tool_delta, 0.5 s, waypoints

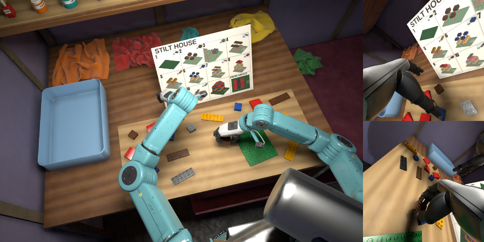R 117 1007 431, 0 100 1, -99 0 14, 25, tips 15 27 124, 23 67 125, 6 67 125. L -97 912 535, 0 100 -1, 66 0 -75, 96, tips 15 12 123, 21 -106 124, 4 -106 125. Base. Camera 1851, -6 89 46, 100 7 0

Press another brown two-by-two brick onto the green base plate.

R434385510500501442486t504537484i497480493m499481491 L486463586500501492500 B500501500
